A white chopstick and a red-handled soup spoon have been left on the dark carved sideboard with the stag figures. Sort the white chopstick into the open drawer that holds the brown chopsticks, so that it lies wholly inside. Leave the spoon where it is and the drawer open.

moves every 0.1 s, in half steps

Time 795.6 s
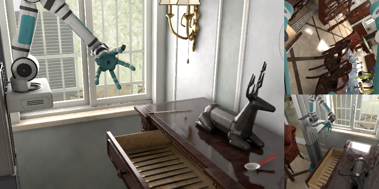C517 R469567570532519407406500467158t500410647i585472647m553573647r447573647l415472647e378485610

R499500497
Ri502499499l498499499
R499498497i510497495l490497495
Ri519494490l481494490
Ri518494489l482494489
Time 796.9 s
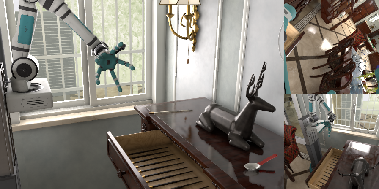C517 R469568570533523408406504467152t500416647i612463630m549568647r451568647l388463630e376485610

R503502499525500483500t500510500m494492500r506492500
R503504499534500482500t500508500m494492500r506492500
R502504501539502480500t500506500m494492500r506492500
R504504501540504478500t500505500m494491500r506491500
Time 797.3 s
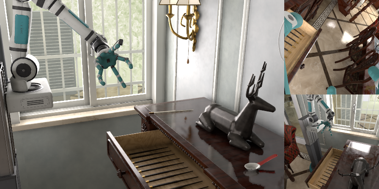C517 R470569571536540416407526472128t500427647i612463629m542558647r458558647l388463629e368484607

R506506502541504480500t500506500m494491500r506491500
R508508503541504480500t500507500m494491500r506491500
R509510505541506480500t500507500m493491500r507491500
R511512506542508483500t500508500m493491500r507491500
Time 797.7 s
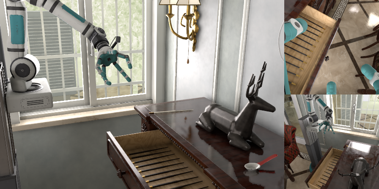C517 R472572573540558430412546487104t500435647i612463629m534547647r466547647l388463629e361483606

R514512507542510483500t500508500m493491500r507491500
R516514510542512483500t500508500m493491500r507491500
R519518513541512485500t500508499m493491496r507491496
R520522515541514487500t500509499m493490492r507490492
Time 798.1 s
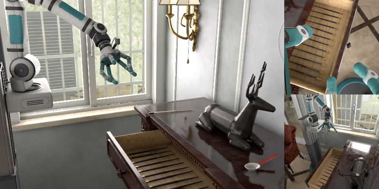C517 R476576576543573447418556511078t500446646i612463629m525535645r475535645l388463629e359483606

R524524517541514487500t500510500m494491489r506491489
R529528521540516489500t500510499m494492490r506492490
R532530524541518491500t500511495m494492493r506492493
R536534530541520491500t500511491m494492497r506492497
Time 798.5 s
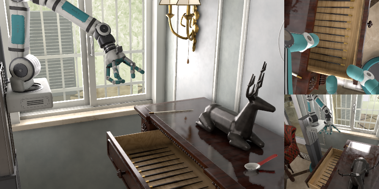C517 R483583582543583465426555539051t500459643i612463629m517524633r483524633l388463629e365483606

R539538533539522490500t500511488m498497499r502497499
R544544537539522492500t500510491m498497499r502497499
R549546541538524494500t500510496m499498500
R556550547537526496500t500508499r501498500
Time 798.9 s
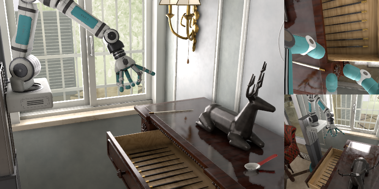C517 R494593591543589482439543566036t500473633i612463629m515520633r485521632l388463629e377485605

R558554552535528497500t500500501i498501502m497496498r503496498l502501501
R561556555532530499500t500493500i501500500m499499500r501499500l499500500
R564556558532530500500t500497499
R564556558530532500500t500503499
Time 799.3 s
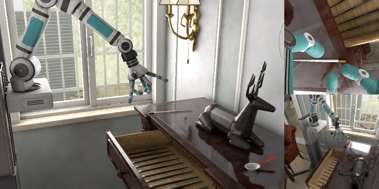C517 R508606604540592494457524587035t500470633i612463629m514519632r486519632l387463629e396490606

R564556558527532501500t500507497i499500501m498497498r502497498l501500501
R561552557525528500500t500513493i497501502m494491494r506491494l504501504
R554548551521526501500t500502501i501500499m501501501r499501501l499500500
R541536540516520502500t500498503m503504502l499500499
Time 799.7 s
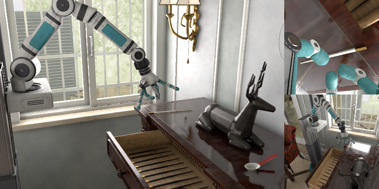C517 R521617616538593501477508597024t500479630i611464631m512516631r488516630l388463630e412500609

R527524526512514502500
R514510513506508500500l498500498
R502502505l496499496
Rl496499496
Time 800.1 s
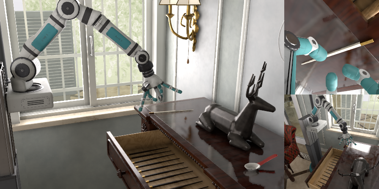C517 R524620619537593503482504598032t500476633i613463629m514519632r486519633l389464631e417503610

hold
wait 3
R497498497
hold
hold
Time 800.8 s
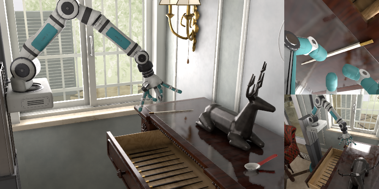C517 R524620619537593503482504598032t500476633i613463629m514520632r486519633l389464631e417503610

hold
R503500503501500504500
R510504508500500511500
R519512513498500516500
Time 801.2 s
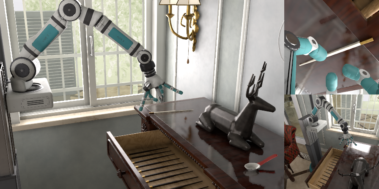C517 R525621620532595503481503598032t500476633i613463629m514520632r486519633l389464631e419505611

R525518519498500523500
R532526524498500529500
R535530527498500531500
R533534526497500527500
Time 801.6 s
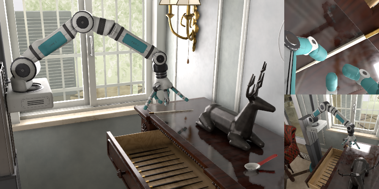C517 R532627626511599501481501598032t500476633i613463629m514520632r486519633l389464631e431519614

R528536523499502521500
R518536515499502515500
R512534508499500508500
R505528504501500504500
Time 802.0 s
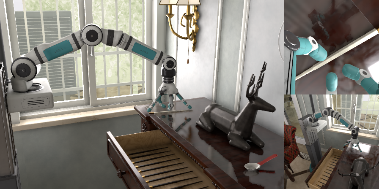C517 R536634629501600500482500598032t500476633i613463629m514520632r486519633l389464631e440534616

R501524503
R500520500500500500500
R498518499
R498514499
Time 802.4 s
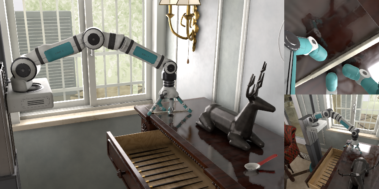C517 R536640629500600500482500598032t500476633i613463629m514520632r486519633l389464631e442538616

R498510499
R496506499
R496506499
Rm500500501
hold
Rt500501501m499499501r501499501l498499498
Rt500504501m497497501r503496501
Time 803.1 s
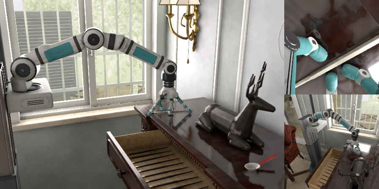C517 R536640629501600500482500598030t500477632i613463629m514519632r486519632l389464631e442539617

hold
Rt500504500m497496500r503496500
Rt500504500m497496500r503496500
Rt500504500m497496500r503496500
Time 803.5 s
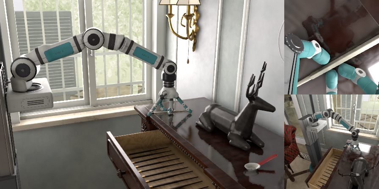C517 R536640629501600500482500598018t500483632i613463629m510514632r490513632l389464631e442539617

Rt500504501m498497501r503496501
Rt500504501m498497501r502497501
Rt500504501m498497501r502497501
Rt500504500m497496500r503496500
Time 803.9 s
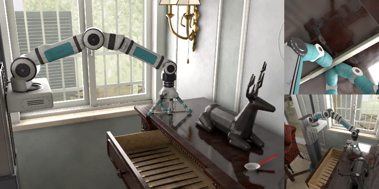C517 R536640629501600500482500598008t500488632i613463629m508510632r493509632l389464631e442539617

Rt500504500
Rt500499500m497496500r500501500
Rt500501499m499500499r501499499
Rt500503498i498501502m498498498r502498498l500500499
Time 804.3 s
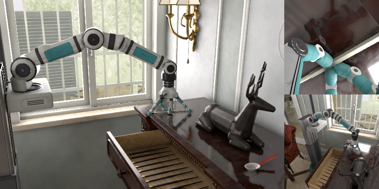C517 R536640629501600500482500598007t500488632i613463629m507509632r493509632l389464631e442538617

Rt500505497i494502505m498497497r504496497l503501503
Rt500505497l506502505
R497504497i494502505m497497497l506502505
R495498496i494502505l507502505
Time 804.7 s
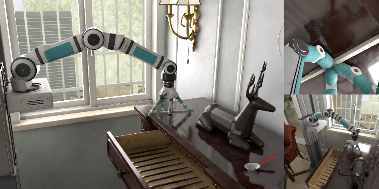C517 R536640629501600500482500598006t500489632i608465633m507509632r493508632l393465634e442538617

R496490494500498500500
R494482492501496498500i494502505l506502505
R489476488499494496500i494502505l506502504
R483472477499490491500i494502504l506502504
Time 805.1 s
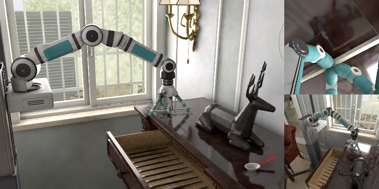C517 R535636627503600500478501598005t500490632i602467639m507509632r494508632l400468640e441534616

R478470467498484487500
R470476453498478482500r503496496l505501503
R462484444497472480500i496501502l504501502
R457488441493470478500i495501503
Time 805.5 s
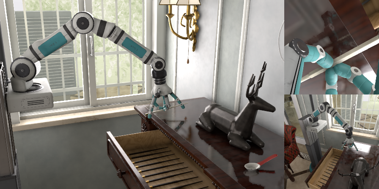C517 R529632617517599499461507592005t500490632i596469642m507509632r494508632l406469643e432519612

R454492437490470480500
R451494434490468482500i496501502l503501501
R450496430488468485500
R447496428488468487500r503495496l503501501
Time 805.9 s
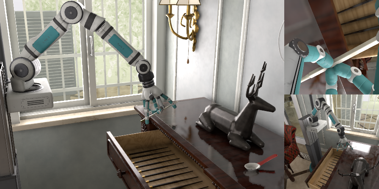C517 R519631602530595497442521579005t500490632i591470644m507509632r494508632l409470644e422508606

R444498425484468490500i498501500l502501501
R442500425483468494500
R442502425484466498500
R442504425482466502500
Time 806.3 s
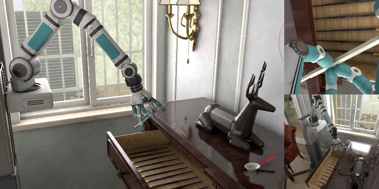C517 R507632586535594494426531559005t500490632i590471644m507509632r493508632l411471645e414501600

R444508425481468506500
R453514435483472507500
R464520445486476510500
R476520460490482509500
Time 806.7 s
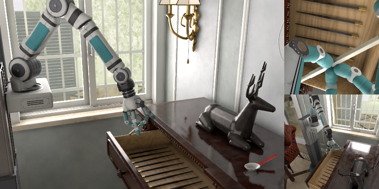C517 R498635573531595490414532539005t500490632i590471644m507509632r493508632l411471645e412500594

R485516476494488506500
R491506488
hold
hold
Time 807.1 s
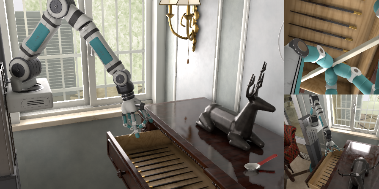C517 R497637570530595490412532535005t500490632i590471644m507509632r493508632l411471645e412501593

hold
hold
R498500499
R498504495498498499500
R494512487495494502500
